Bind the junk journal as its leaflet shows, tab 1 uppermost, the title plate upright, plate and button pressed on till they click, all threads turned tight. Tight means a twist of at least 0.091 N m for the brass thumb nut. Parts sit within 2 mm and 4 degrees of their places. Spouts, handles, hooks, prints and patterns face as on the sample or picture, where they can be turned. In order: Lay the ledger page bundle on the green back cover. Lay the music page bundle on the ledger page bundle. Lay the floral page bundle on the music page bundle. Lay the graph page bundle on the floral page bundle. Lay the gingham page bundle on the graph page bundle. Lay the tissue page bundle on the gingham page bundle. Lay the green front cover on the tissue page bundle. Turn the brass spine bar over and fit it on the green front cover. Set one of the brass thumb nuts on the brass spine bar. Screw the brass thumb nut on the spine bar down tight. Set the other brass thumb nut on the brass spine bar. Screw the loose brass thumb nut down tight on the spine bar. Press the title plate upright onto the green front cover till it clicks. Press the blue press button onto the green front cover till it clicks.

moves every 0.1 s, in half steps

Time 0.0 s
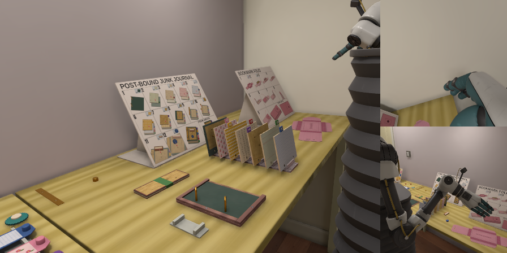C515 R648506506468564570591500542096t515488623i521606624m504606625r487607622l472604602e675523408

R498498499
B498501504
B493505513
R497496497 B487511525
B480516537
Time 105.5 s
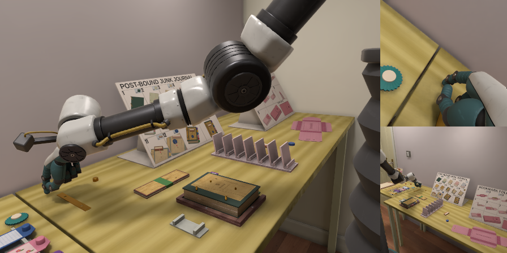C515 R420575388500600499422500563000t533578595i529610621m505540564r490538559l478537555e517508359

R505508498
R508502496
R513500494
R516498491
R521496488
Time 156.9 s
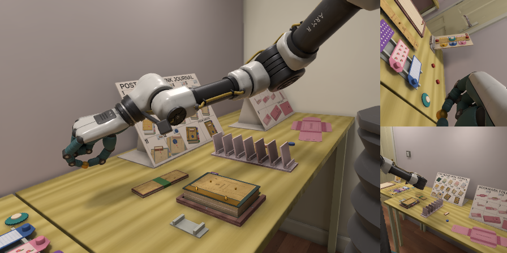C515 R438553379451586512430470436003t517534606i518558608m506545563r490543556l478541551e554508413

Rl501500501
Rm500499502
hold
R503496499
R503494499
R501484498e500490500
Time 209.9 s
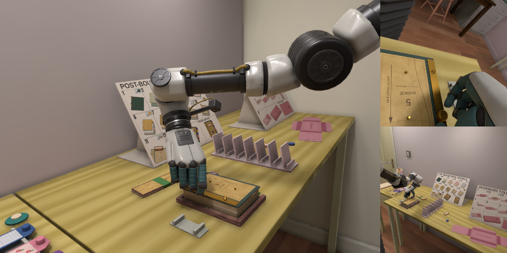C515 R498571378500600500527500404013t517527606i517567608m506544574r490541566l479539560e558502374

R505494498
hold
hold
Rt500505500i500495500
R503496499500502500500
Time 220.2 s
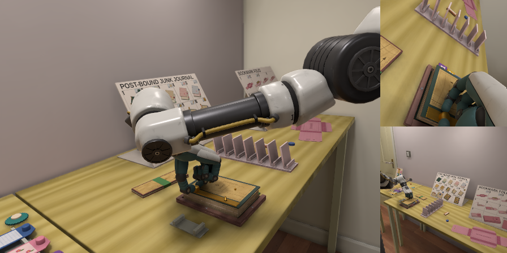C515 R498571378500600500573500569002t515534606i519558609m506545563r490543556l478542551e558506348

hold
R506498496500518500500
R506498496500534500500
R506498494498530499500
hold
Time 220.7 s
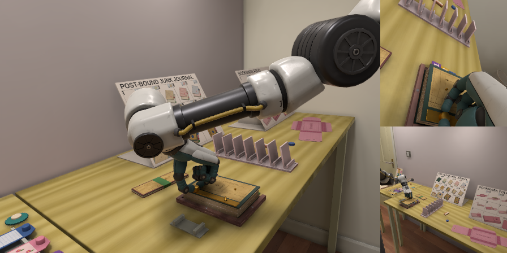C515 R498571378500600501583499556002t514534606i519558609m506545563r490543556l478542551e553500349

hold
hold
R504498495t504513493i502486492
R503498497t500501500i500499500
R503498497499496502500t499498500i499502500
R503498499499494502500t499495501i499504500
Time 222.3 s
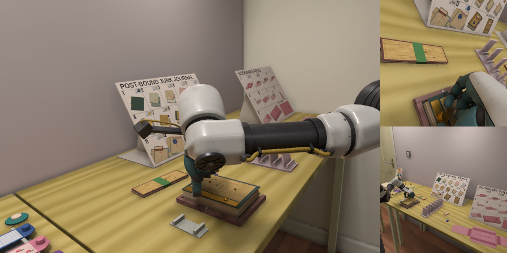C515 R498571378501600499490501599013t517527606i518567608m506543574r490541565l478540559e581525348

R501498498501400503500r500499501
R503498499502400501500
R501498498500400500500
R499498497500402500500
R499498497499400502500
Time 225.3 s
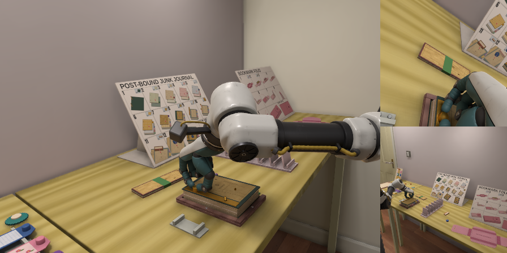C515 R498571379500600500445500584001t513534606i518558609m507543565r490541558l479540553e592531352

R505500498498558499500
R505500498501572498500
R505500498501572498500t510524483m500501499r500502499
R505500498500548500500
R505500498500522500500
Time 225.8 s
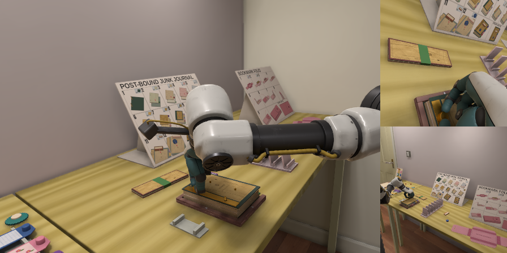C515 R498571379500600500491500600002t513534607i519558609m507545562r490543556l478541551e582526348

hold
hold
R503500497498530499500
R504500495498560499500
R504500495501574498500
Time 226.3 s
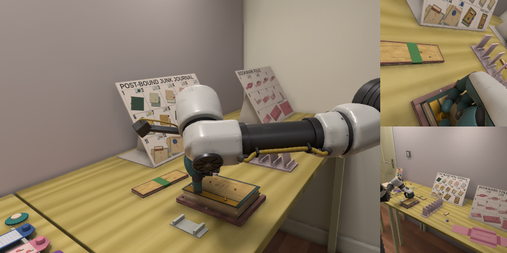C515 R499571379499600500512500599002t513534607i519558609m507545562r490543556l478541551e576522347

R504500495501572498500
R503500497500548500500
hold
Rt511525482
hold
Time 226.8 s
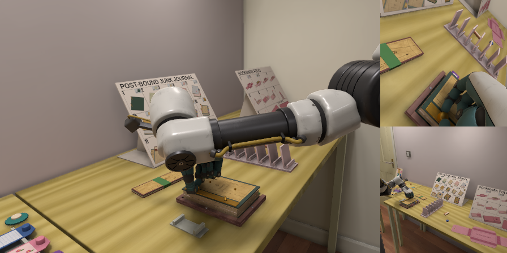C515 R499571379500600501544499590002t513534607i519558609m507545562r490543556l478541551e567516347

R503500497
R503500497498516499500
R504500495498544499500
R504500495498566499500
R501500496498576499500
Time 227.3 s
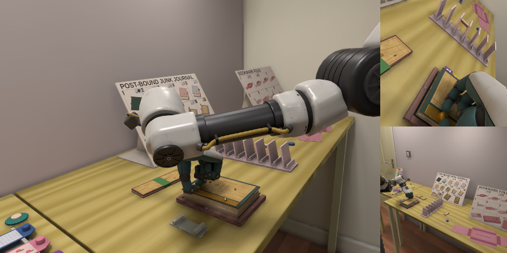C515 R499571378500600501560500580002t513534607i519558609m507545562r490543556l478541551e561510348

R501500496498562499500
R503500497500534500500
hold
R504500495t514525481
R504500495497502501500
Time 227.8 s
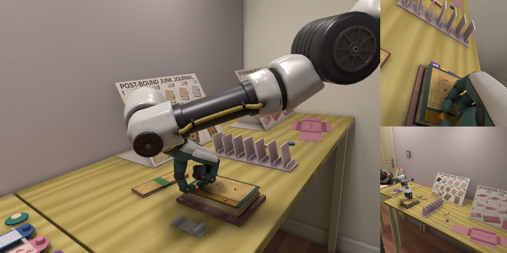C515 R499571378501600501583499556002t512534607i519558609m507545562r490543556l478541551e552500349

hold
hold
Rt510520487i504482487
Rt504507497i501493497
Rt500499500i500501500
Rt500496500i500503500
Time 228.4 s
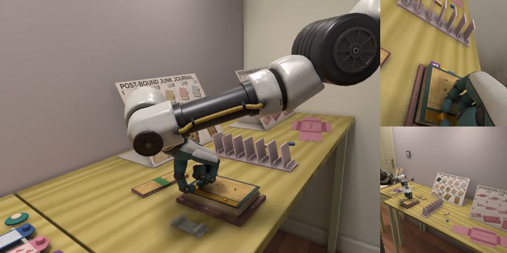C515 R499571378500600500583500556003t512534607i519558609m507545562r490543556l478541551e553500349

Rt500494501i499506500
Rt503490500i498511499m500499505r500498504l500500503
Rt504495500i499507499m500498507l500499503
Rt504499499i499503499m500499508r500498507l501498506
Ri500499500m500500506r500500504l500499504
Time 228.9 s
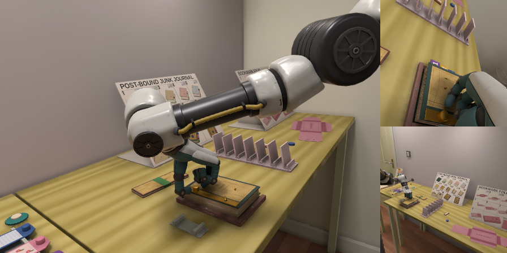C515 R499571378500600500583500555015t515526607i517568608m507543569r490541560l478540554e553500349

R503492499m500500505r500500502l500500503
R503490499500498500500t501501500r500500502l500500502
R503486499500484500500
R503484499500470500500t501500500r500500502
R503482499500462500500r500500502l501500501
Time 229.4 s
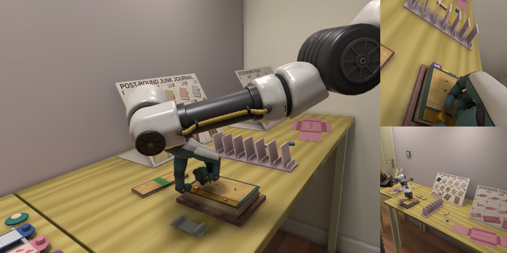C515 R499570378500600500579500561013t517527606i517567608m507543574r490541564l478540558e556505349

R503482499500460500500
R503482499502460501500r500499501
R504482499502460501500
R503482499500460500500
R503480499500464500500
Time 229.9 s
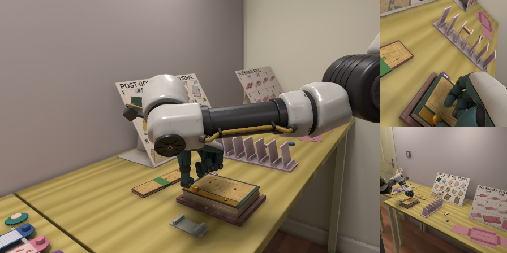C515 R499565378501600500551500586013t517527606i517567608m507543574r490540566l479540559e566515347

R502474501500476500500
R504466501501486503500
R504450508502482505500
R507436511506472508500
R509430518508466509500
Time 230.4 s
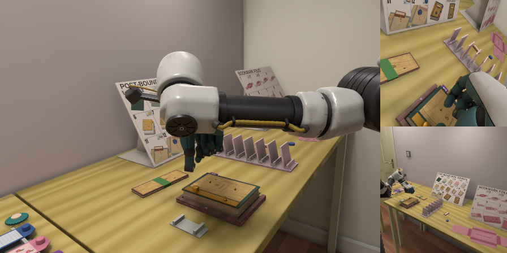C515 R499557380498600501534500594013t517527606i517567608m507543574r490540566l479540559e572519348

R511430525508464509500
R512434534508464507500
R514438541508462507500
R514448545508462507500
R516454552510464508500
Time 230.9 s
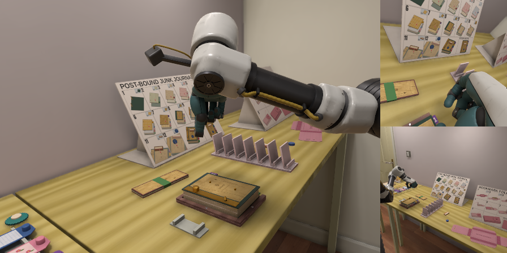C515 R501540389489599506499494600013t517527606i517567608m507543574r490540566l479540559e581525355

R518460557510464508500
R519466562512464508500
R520472564513464506500
R520480564513464506500
R519484562511468506500
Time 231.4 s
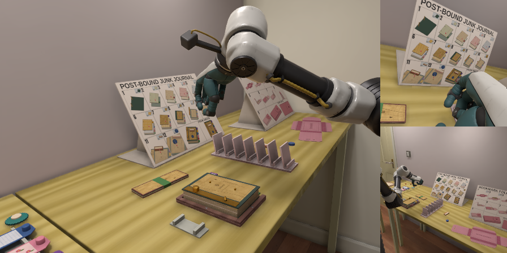C515 R505533405481598511469484594013t517527606i517567608m507543574r490540566l479540559e594528375

R517490555509474505500
R510492531506484502500
R505496510
hold
hold
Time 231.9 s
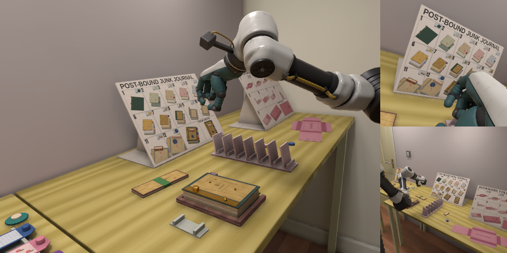C515 R508532413478597512457479588013t517527606i517567608m507543574r490540566l479540559e602525389

hold
B499499500
B498496500
B496491500
B494487500
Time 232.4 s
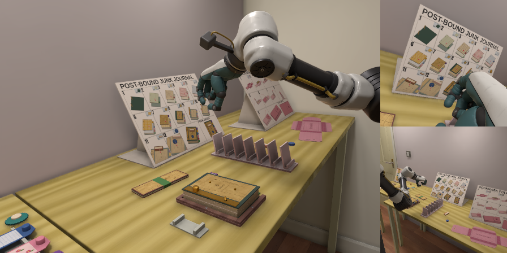C515 R508532414478597512458479588013t517527606i517567608m507543574r490540566l479540559e603524391

B491483500
B490479500
B488475500
B486471500
B485469500
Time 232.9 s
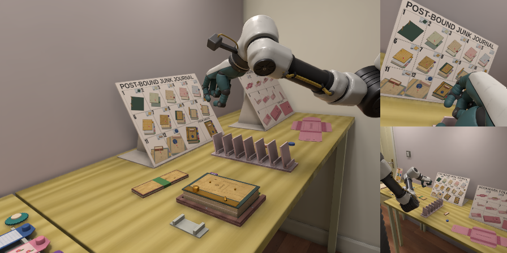C515 R513532428478597512458479588013t517527606i517567608m507543574r490540566l479540559e608524404

B484466500
B483464500
B482462500
B481461500
B481460500
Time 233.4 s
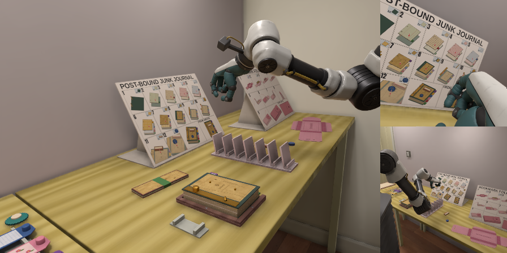C515 R521532449478597512458479588013t517527606i517567608m507543574r490540566l479540559e615525425

B481460500
B481461500
B481462500
B482463500
B482464500
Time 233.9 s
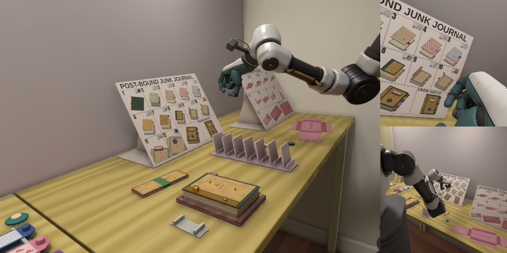C515 R529532471478597512458479588013t517527606i517567608m507543574r490540566l479540559e623525447

B484467500
B485469500
B487472500
B489477500
B491480499
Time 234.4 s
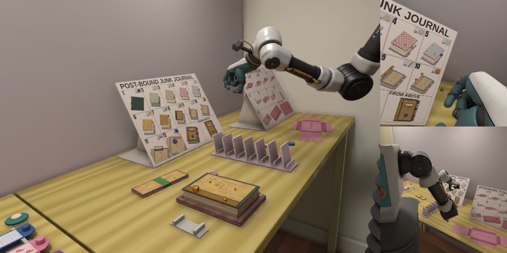C515 R535532489478597512458479588013t517527606i517567608m507543574r490540566l479540559e630525464

B492484500
B494489500
B496493500
hold
hold
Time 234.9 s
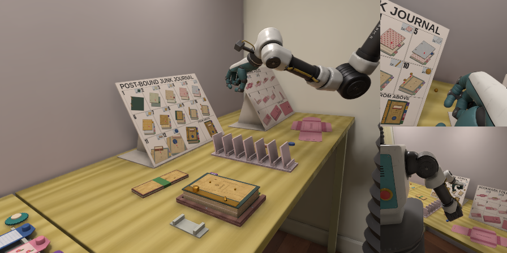C515 R538532494478597512458479588013t517527606i517567608m507543574r490540566l479540559e632525470

hold
R499502497
R502516501e502514507
R502532501e501532509
R503550499e501546509
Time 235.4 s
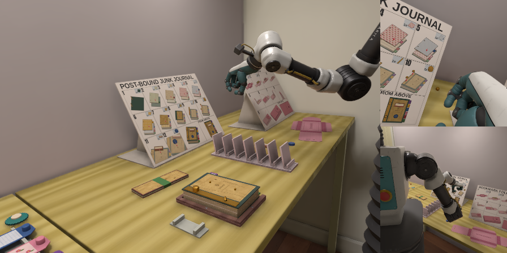C515 R538534494478597512458479588013t517527606i517567608m507543574r490540566l479540559e632528470

R501552498500500500500e502548505
R499546497e502544507
R499540497e501542509
R501538498e501542511
R503538499e500542513
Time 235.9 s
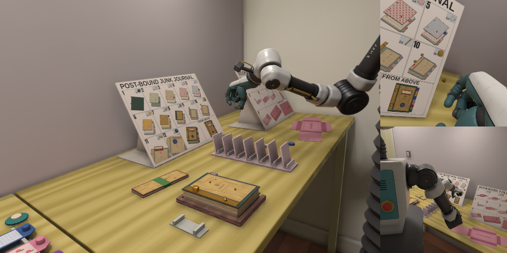C515 R537549494478597512458479588013t517527606i517567608m507543574r490540566l479540559e633540471

R501532498e497540514
R501520498e495532515
hold
R501494498
hold
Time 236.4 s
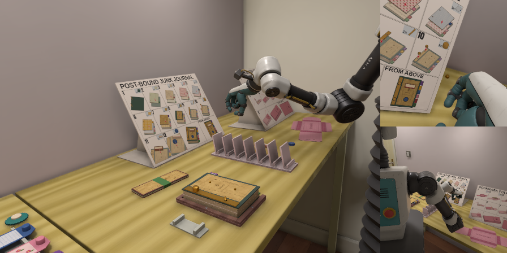C515 R537554494478597512458479588013t517527606i517567608m507543574r490540566l479540559e632546473

hold
hold
R505500516506492496500
R508502532514484490500
R510502544520476486500
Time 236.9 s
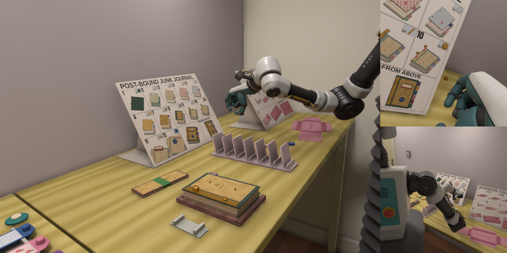C515 R538554497480597515452477585013t517527606i517567608m507543574r490540566l479540559e634544477

R510506544520474484500
R510506544521472482500
R509508541520472479500
R509510541520472479500
R509512541520472477500
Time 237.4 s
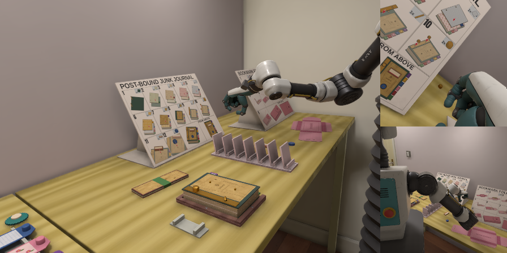C515 R541556509491595529430474566013t517527606i517567608m507543574r490540566l479540559e641533492

R509514541519472477500
R509516541519472477500
R508518539517472476500
R509522537517472474500
R507524536515474474500
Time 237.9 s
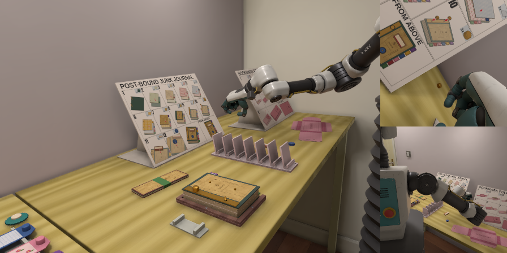C515 R543561521502590543411482543013t517527606i517567608m507543574r490540566l479540559e644523500

R508526532515474474500
R504524525514474473500
R503522516514476473500
R500514506508484482500
R502506501
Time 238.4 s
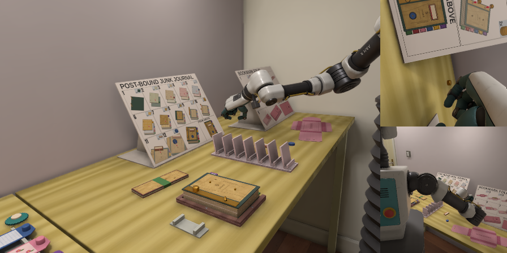C515 R544567527512583554403499522013t517527606i517567608m507543574r490540566l479540559e643525499

R503502499501498498500
hold
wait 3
R501496498
R501494498
hold
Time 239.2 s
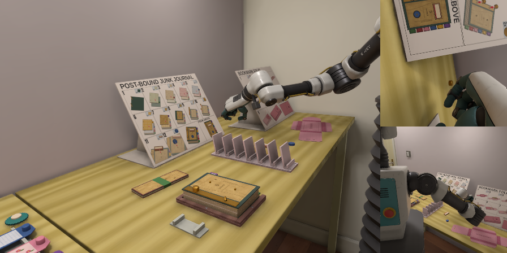C515 R545568527512583554402500522013t517527606i517567608m507543574r490540566l479540559e643525499

hold
hold
R478500520
R455504539
R441508549
R440508547502500501500
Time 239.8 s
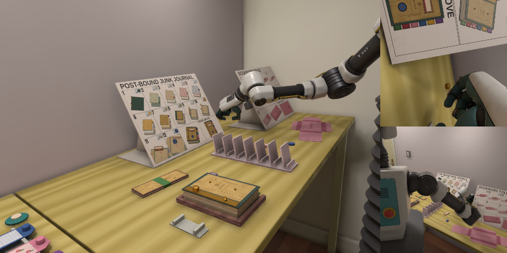C515 R539569533512583554402500522013t517527606i517567608m507543574r490540566l479540559e635530494

R441508549
R441508549
R443506548
R444504546
R450502540
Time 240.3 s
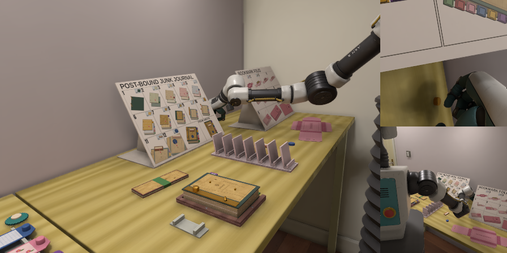C515 R522572547513583554402500522013t517527606i517567608m507543574r490540566l479540559e613531484

R462502529
R476500519
R488500511
hold
hold
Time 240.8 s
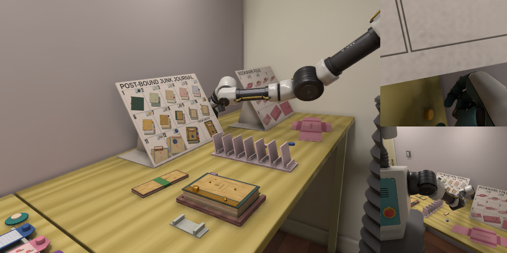C515 R516573552512583554402500522014t517527606i517567608m507543574r490540566l479540559e602526480

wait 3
R503494499
hold
hold
R505504498
R508514496
R506520496
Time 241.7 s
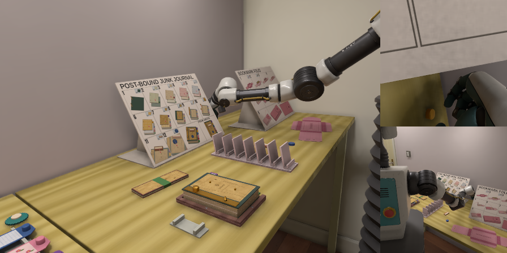C515 R516574552512583555402500522014t517527606i517567608m507543574r490540566l479540559e602527480

R504516495
R501512496
R503508497
R503502499
hold
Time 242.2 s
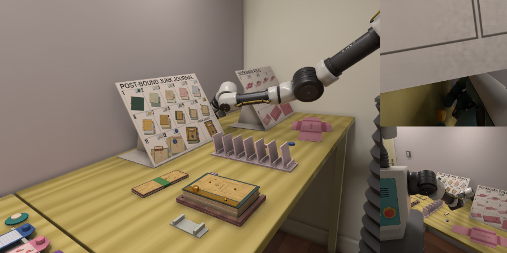C515 R516579551512583555402500522014t517527606i517567608m507543574r490540566l479540559e601527478

hold
hold
R504496499t500505500i500495500
R504498499
Ri500495500
Rt500502500i501495500
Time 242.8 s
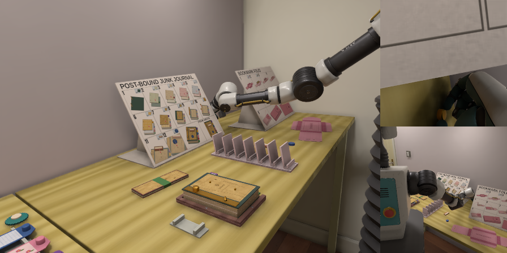C515 R516579552512583555402500522006t517531606i518562608m507543574r490540566l479540559e601526478

Ri501495500
Rt500502500i500495500
Rt500501500i500499500
Rt500502499i500498499m500500499
Rt501504497i501495497m500500497r500500497l500500498
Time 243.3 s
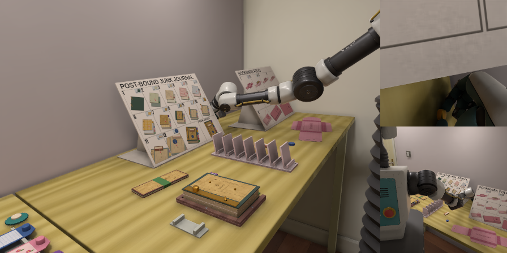C515 R516579552512583555402500522004t517532607i518559608m507543574r490540566l479540559e601526478

Rt501506496i501493496
R503496499i501494497m500500497r500500497l501500497
Rt501504499i501495499m500500497r500500497
Rt500502500i500497500m500500497r500500497l501500498
R503492497m500500497r500500497l500500498
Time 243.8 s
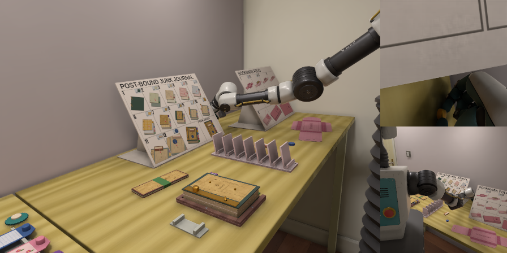C515 R516579552512583555402500522002t518534606i518558608m507544568r490540561l479540555e601526478

R503484499i501496498m500500497l500500498
R505476498i501496498m500500497r500501498l500501498
R511466493m500501498
R524468481l500501499
R539474467r499502499
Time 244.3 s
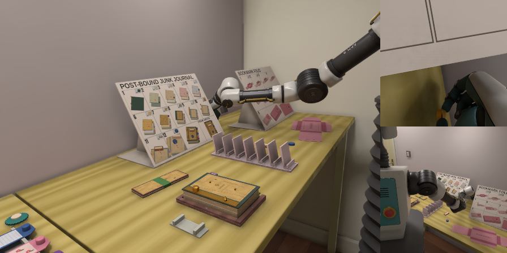C515 R519574550512583555402500522003t517533606i519558608m507544565r490541558l479541553e606528481

R553482457
R557484452t500503498
R556484454t501504498i501495498m500500499r500501499l500500499
R554484453t501505497i501494497l500501499
R555486451i501493497m500500498r500501498
